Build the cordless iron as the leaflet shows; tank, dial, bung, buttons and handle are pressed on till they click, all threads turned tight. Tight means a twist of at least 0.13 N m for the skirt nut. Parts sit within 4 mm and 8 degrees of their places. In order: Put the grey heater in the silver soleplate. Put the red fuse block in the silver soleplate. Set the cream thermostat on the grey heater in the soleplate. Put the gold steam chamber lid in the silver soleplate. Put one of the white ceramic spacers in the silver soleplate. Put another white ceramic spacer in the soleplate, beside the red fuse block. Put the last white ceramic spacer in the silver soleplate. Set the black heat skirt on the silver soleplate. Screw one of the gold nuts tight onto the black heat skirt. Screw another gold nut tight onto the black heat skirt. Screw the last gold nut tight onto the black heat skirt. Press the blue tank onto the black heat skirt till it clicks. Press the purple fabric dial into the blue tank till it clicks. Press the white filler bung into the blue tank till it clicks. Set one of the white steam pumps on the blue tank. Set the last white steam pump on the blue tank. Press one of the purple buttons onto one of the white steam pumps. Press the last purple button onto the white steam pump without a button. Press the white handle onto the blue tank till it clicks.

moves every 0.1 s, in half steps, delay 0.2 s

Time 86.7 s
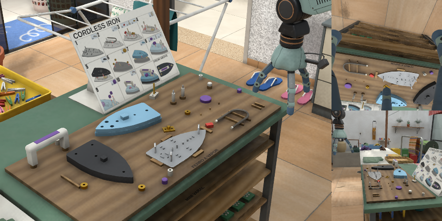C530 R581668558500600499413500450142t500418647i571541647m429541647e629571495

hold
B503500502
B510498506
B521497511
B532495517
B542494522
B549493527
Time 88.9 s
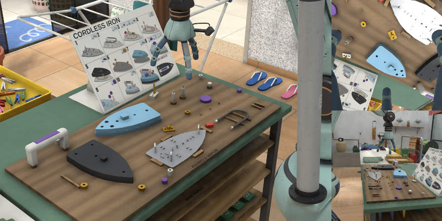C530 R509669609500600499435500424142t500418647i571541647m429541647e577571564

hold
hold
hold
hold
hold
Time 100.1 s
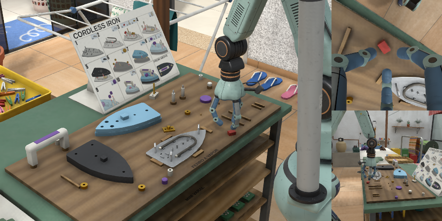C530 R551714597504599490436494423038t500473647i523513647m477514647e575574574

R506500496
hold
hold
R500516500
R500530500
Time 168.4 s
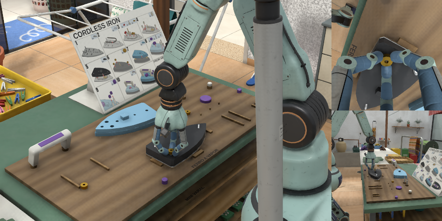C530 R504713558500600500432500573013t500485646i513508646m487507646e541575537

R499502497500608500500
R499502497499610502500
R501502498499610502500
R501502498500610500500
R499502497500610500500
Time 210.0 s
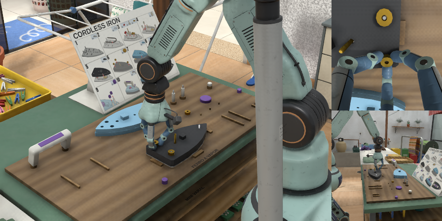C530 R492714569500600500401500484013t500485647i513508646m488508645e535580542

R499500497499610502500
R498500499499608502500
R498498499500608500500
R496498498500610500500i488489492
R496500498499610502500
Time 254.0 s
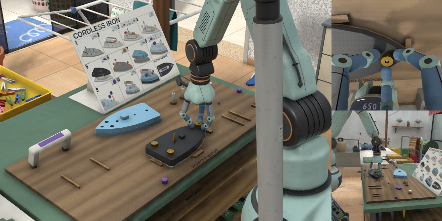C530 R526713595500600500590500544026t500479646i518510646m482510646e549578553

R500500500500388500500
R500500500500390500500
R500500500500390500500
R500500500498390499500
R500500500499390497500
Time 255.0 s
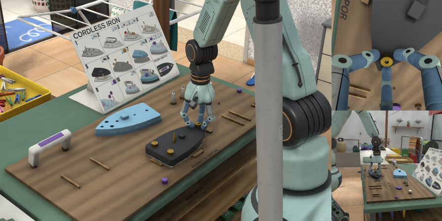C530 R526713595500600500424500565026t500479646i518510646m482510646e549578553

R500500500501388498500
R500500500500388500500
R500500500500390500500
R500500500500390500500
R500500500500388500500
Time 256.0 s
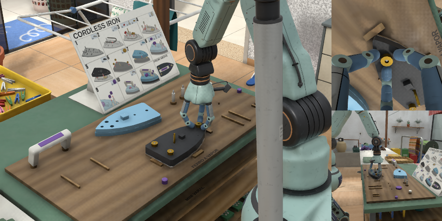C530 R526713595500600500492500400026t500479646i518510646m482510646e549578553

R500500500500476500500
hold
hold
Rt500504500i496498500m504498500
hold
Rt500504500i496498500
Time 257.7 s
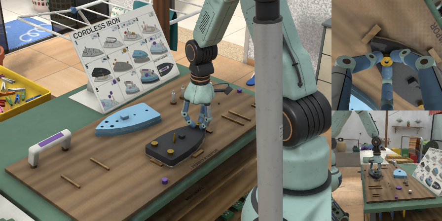C530 R526714595500600500449500414015t500484645i514507646m487508646e549578553

R500498500502612501500
R500498500502612501500i487496494
R500498500499612502500
R500498500499610502500
R502498501500610500500
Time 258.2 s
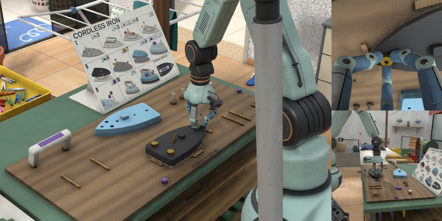C530 R526714595500600501400500502014t500485645i513507646m487508645e549578553

R500498500500612500500
R500498500499612502500
R500498500499612502500
R500498500500612500500
R500498500500612500500
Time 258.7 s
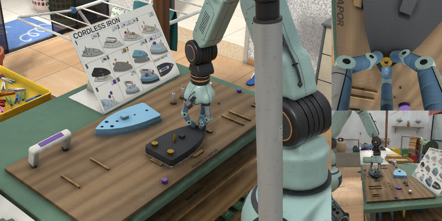C530 R526714595500600500451500587014t500485645i513507646m487508645e549578553

R501498498500610500500
R501498498500612500500
R500498500502610501500
R500498500502612501500
R500498500500612500500
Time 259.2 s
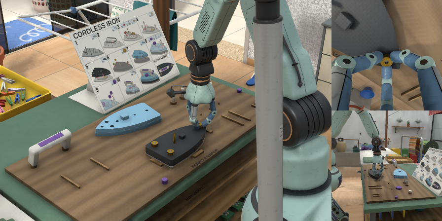C530 R526714595500600500560500580014t500485645i513507646m487508645e549578553

R500498500499612502500
R498498499500610500500
R498498499500610500500
R500498500500612500500
R501498498502612501500t500507497i487497493m511491493
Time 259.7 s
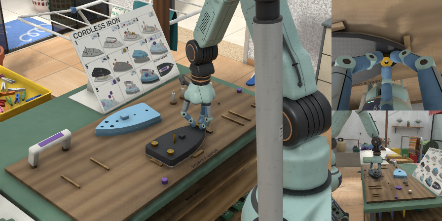C530 R526714595500600500599500489014t500485645i513507646m487508645e549578553

R499498497500586500500t500504499i493498497m506496497
R498498499500542500500t500501500i500499500m500501500
Rt500498500i502501500m498502500
Rt500497500i502502500m497501500
R501500498500500500500t500497499
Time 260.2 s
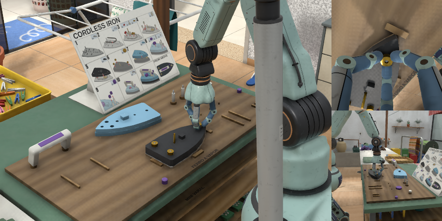C530 R526714595500600500568500427016t500484646i514507646m486509646e549578553

Rt500499500
hold
Rt500499500i502501500m499501500
R500500500500474500500t500498501m498501501
R500500500500430500500i502501500
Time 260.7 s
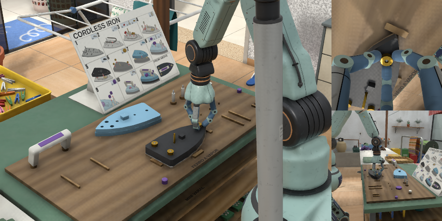C530 R526714595500600500568500427021t500482646i516509646m484509646e549578553

R500500500500400500500t500498501
R500500500500390500500
R500500500500388500500
R500500500500390500500i501500500
R500500500501390498500
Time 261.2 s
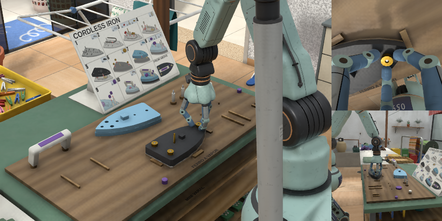C530 R526714595500600500600500504025t500479647i518510646m482510647e549578553

R500500500501390498500
R500500500498390499500
R500500500498388499500
R499500502500388500500
R500500500500388500500
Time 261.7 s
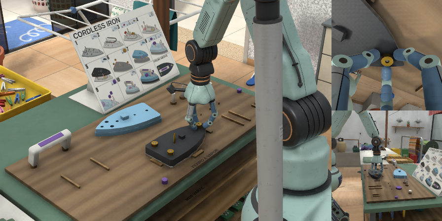C530 R526714595500600500556500583026t500479647i519510646m482510647e549578553

R500500500500388500500
R500500500500388500500
R500500500500390500500
R500500500500388500500
R500500500501388498500
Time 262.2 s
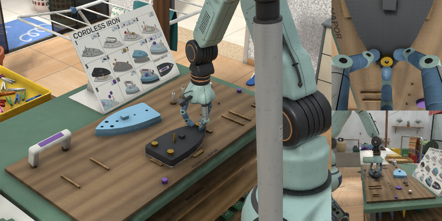C530 R526714595500600500456500590026t500479647i519510646m482510647e549578553

R500500500501390498500
R500500500500388500500
R500500500500390500500
R500500500501388498500
R500500500501388498500
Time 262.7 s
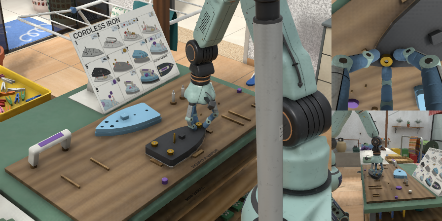C530 R526714595500600500400500497026t500479647i519510646m482510647e549578553

R500500500500390500500
R500500500500390500500
R500500500501388498500
R500500500501390498500
R500500500500388500500
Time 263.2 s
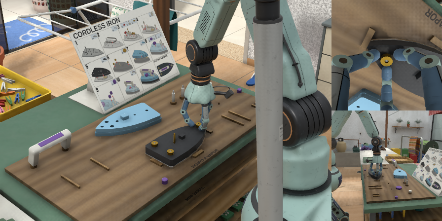C530 R526714595500600500443500418026t500479647i519510646m482510647e549578553

R500500500500388500500
R500500500500414500500
R500500500500460500500
hold
hold
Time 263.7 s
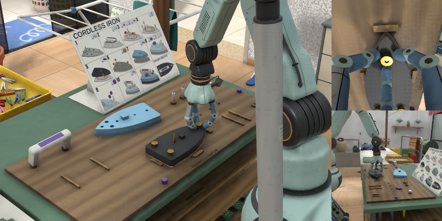C530 R526714595500600500529500404026t500479647i519510646m482510647e549578553

R500500500500500500500t500505500i496498500m504498500
hold
Rt500505500i496498500m504498500
Rt500501499i498499499m502499499
Rt500504498i495497497m506497497
Rt500506497i493496496m507496496
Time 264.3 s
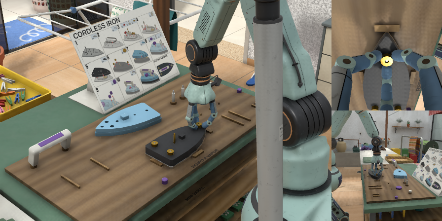C530 R526714595500600500531500405018t500483646i515508646m486508646e549578553

R500500500500508500500t500505498i495497498
R500498500500546500500t500505498i494497498m507496497
R502498501500588500500t500506497i493496496m508495496
R502498501500608500500t500507497i491496496
R500500500500610500500t500508497i490495495m509494495
R500500500500610500500t500509496i489495494m511493494
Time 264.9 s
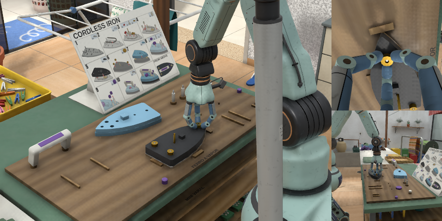C530 R526714595500600500487500401015t500484646i514507645m487508646e549578553

R500498500500612500500i488494494
R501498498500612500500m511493494
R501500498500610500500
R500498500499610502500
R500498500499612502500
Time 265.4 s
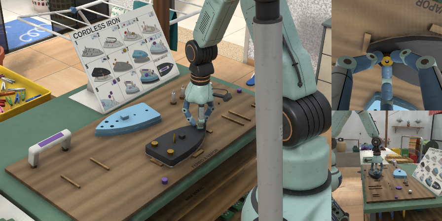C530 R526714595500600500412500452014t500485646i514507645m487507646e549578553

R500500500500612500500
R498500499500612500500
R498498499500612500500
R500498500500610500500
R500500500502612501500
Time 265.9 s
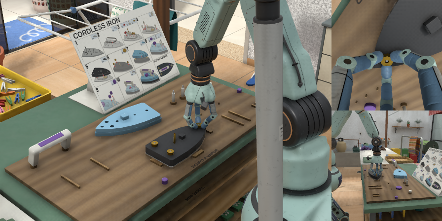C530 R526714595500600500420500560014t500485646i513507645m487507646e549578553

R498498499501612503500
R498498499499612502500
R500500500500612500500
R500500500500610500500
R500498500500612500500
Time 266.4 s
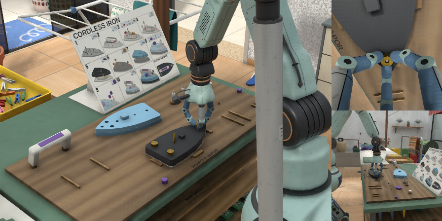C530 R526714595500600500501500600014t500485646i513507646m487507646e549578553

R500498500500612500500
R500500500502610501500
R500500500502610501500
R500498500499612502500
R500498500499612502500
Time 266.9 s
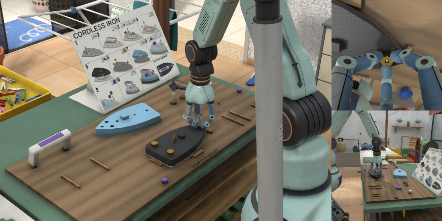C530 R526714595500600500587500549014t500485646i513507646m487507646e549578553

R500500500500610500500
R500500500500610500500
R502498501500604500500t500507497i492495496m508495496
R502498501500564500500t500502499i497498499m503498499
R500500500500524500500t500499500i501501500m499501500
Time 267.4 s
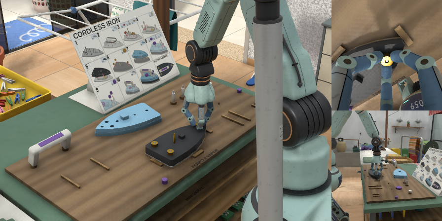C530 R526714595500600500581500442014t500485646i513507646m487507646e549578553

R500500500t500497500i503502500m497501500
Rt500497500m497502500
hold
Rt500498500i501501500m498502500
Rt500498500i501501500m498501500
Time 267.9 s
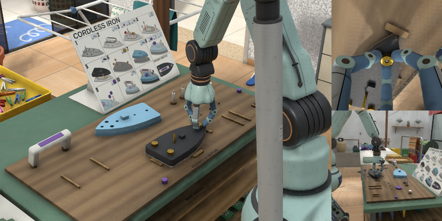C530 R526714595500600500568500427020t500482646i516509646m485508646e549578553

R500500500500492500500m498501500
R500500500500454500500i501501500
R500500500501412498500
R500500500501392498500i501501500
R500500500500388500500i501501501
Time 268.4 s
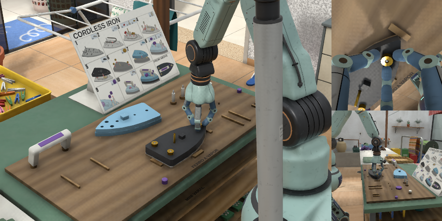C530 R526714595500600500583500445025t500479646i517510646m482510646e549578553

R500500500500388500500
R500500500500388500500
R500500500500388500500
R500500500500388500500
R500500500500390500500
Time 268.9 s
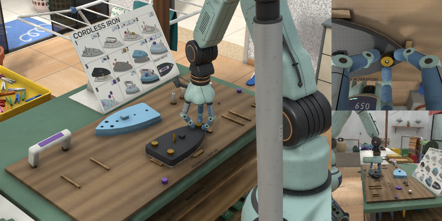C530 R526714595500600500590500544026t500479646i519511647m482510646e549578553

R500500500499390497500
R500500500501388498500
R500500500500390500500
R500500500500390500500
R500500500498388499500
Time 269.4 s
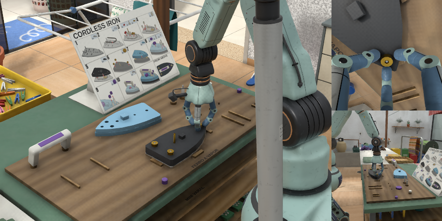C530 R526714595500600500507500600026t500479646i519511647m482510646e549578553

R500500500498388499500
R500500500500390500500
R500500500500390500500
R500500500501390498500
R500500500501390498500
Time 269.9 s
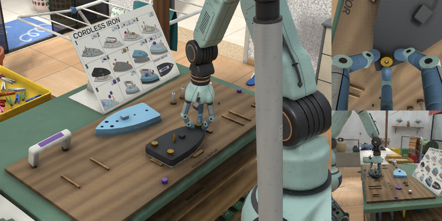C530 R526714595500600500417500556026t500479646i519511647m482510646e549578553

R500500500500388500500
R500500500500388500500
R500500500500388500500
R500500500500390500500
R500500500500390500500
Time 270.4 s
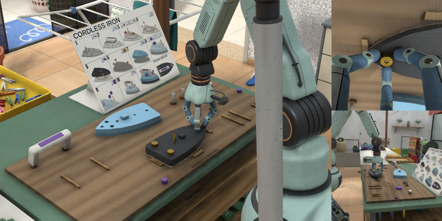C530 R526714595500600500410500456026t500479646i519511647m482510646e549578553

R500500500501388498500
R500500500501390498500
R500500500500390500500
R500500500500396500500
R500500500500434500500
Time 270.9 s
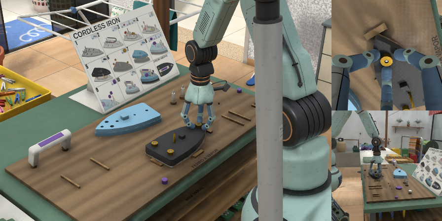C530 R526714595500600500492500400026t500479646i519511647m482510646e549578553

hold
hold
hold
Rt500504500i495497500m504498500
hold
Rt500504500m504498500
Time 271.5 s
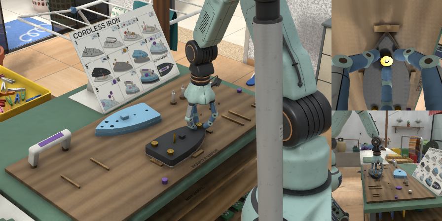C530 R526714595500600500531500405026t500479646i519511647m482510646e549578553

Rt500501500i497498499m502499499
Rt500504498i493496496m506497497
Rt500505498i492495496m507496497
R500500500500524500500t500504498i494496497m505497498
R499498502500568500500t500505498i493496496m505497497
R501498503500600500500i492496496m506495497
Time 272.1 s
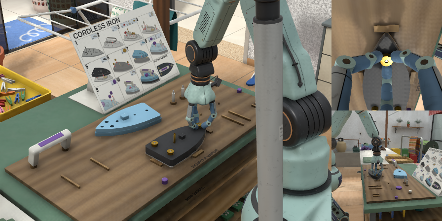C530 R526714595500600500529500404015t500484646i513508646m487508646e549578553

R502498501500610500500t500507497i490495495m508494495
R500498500500612500500t500507497i489494495m509493495
R500500500500612500500t500508496i488493494m511492494
R500498500502612501500t500509496i488493493
R500498500502612501500
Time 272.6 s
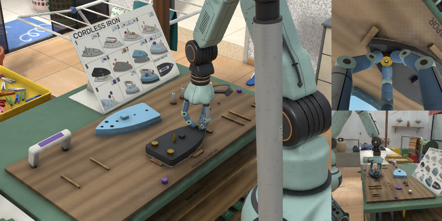C530 R526714595500600500440500420014t500484646i513508646m487508645e549578553

R500500500499610502500
R502498501499610502500
R502498501500612500500
R500500500500612500500
R500498500499612502500
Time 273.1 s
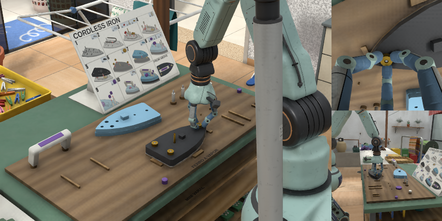C530 R526714595500600500402500522014t500485646i513508646m488508646e549578553

R500498500499612502500
R500500500500612500500
R500498500500612500500
R500498500500610500500
R500500500499612502500i489493494m510491493
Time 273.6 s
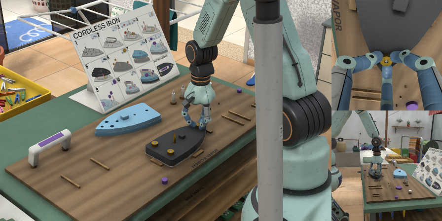C530 R526714595500600500470500595014t500484646i512507646m488508646e549578553

R498498499501610503500
R498498499500612500500
R499498497500612500500
R501498498500612500500
R500498500500612500500
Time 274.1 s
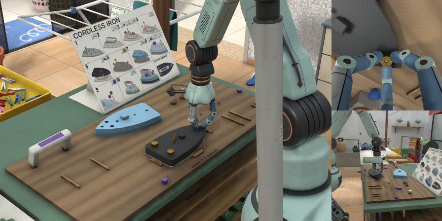C530 R526714595500600500568500574014t500485646i513508646m487507645e549578553

R500500500500612500500
R500498500502610501500
R500498500502610501500
R500500500500610500500
R500498500500612500500
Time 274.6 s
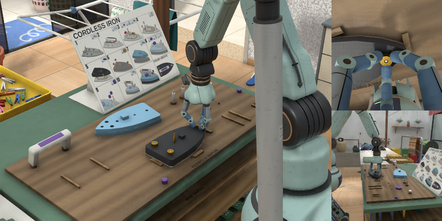C530 R526714595500600500598500479014t500484646i513507646m487507645e549578553

R500498500500588500500t500505498i494497497m505496497
R500498500500542500500t500501500i501500500m501500500
Rt500498500i502501500m498501500
R500500500t500496500i503502500m497502500
hold
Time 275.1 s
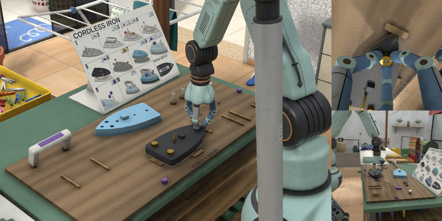C530 R526714595500600500568500427016t500483646i513508646m486508646e549578553

Ri502501500
Ri503501500m498501500
Rt500499500
R500500500500476500500i502501500
R500500500500434500500m498501501
R500500500500404500500
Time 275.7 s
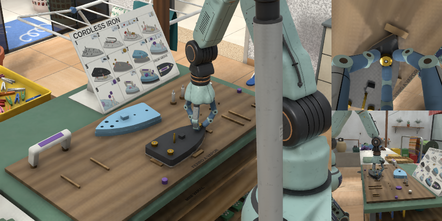C530 R526714595500600500570500428024t500479646i517510646m483510646e549578553

R500500500500394500500
R500500500500394500500
R500500500500394500500
R500500500500394500500
R500500500500394500500
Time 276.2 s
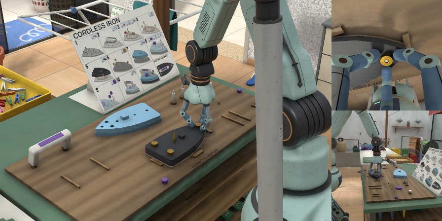C530 R526714595500600500599500510026t500479646i518510646m482511647e549578553

R500500500500394500500
R500500500500394500500
R500500500501394498500
R500500500501394498500
R500500500500394500500
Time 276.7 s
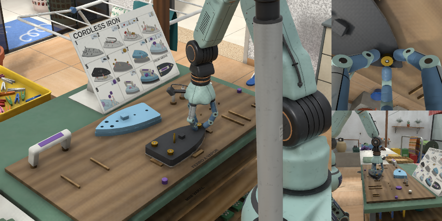C530 R526714595500600500545500589026t500479646i518510646m482511647e549578553

R500500500498392499500
R500500500498394499500
R500500500500394500500
R500500500500394500500
R500500500501394498500
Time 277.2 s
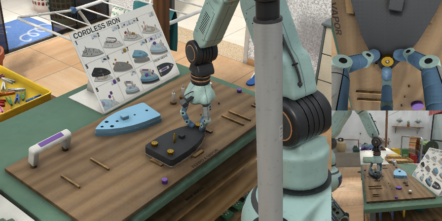C530 R526714595500600500450500586026t500479646i518510646m482511647e549578553

R500500500501394498500
R500500500500392500500
R500500500500392500500
R500500500500394500500
R500500500500394500500
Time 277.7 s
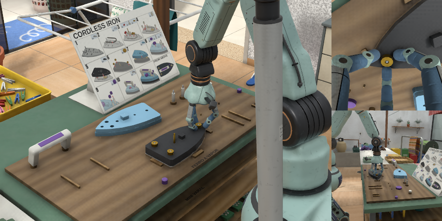C530 R526714595500600500400500504026t500479646i518510646m482511647e549578553

R500500500500394500500
R500500500501418498500
R500500500501460498500
R500500500500490500500
hold
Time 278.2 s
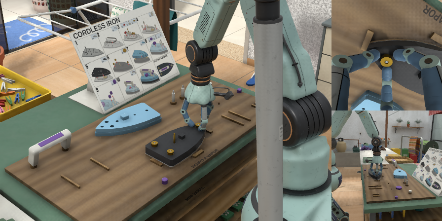C530 R526714595500600500432500427026t500479646i518510646m482511647e549578553

R500500500500500500500
hold
R499498502
Rt500504500i496498500m504497500
R499500502
Rt500504500m504497500
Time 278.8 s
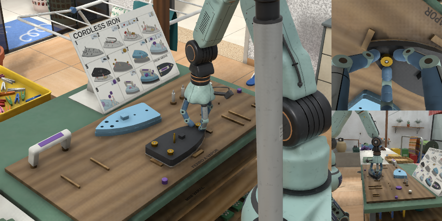C530 R526714595500600500433500426026t500479646i518510646m482511647e549578553

Rt500504500i496498500m505498500
Rt500504500i501500500m505498500
Rt500504500m501500500
Rt500502499i495497498m505497497
Rt500507496i488494494m511494493
R501500498500508500500t500506496i490494495
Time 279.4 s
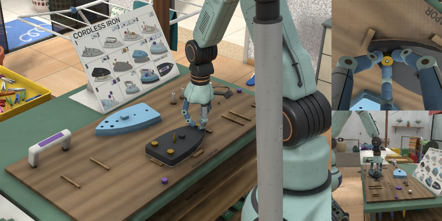C530 R526714595500600500433500426017t500485647i516509647m486508647e549578553

R500500500500542500500t500507496i490494495m511493494
R500500500500582500500t500508496i489494495m511492494
R500500500500600500500t500509496i488494494m512491493
R500500500500602500500t500510495i486493493m513490492
R500500500499604502500t500512494i485493492m514489491
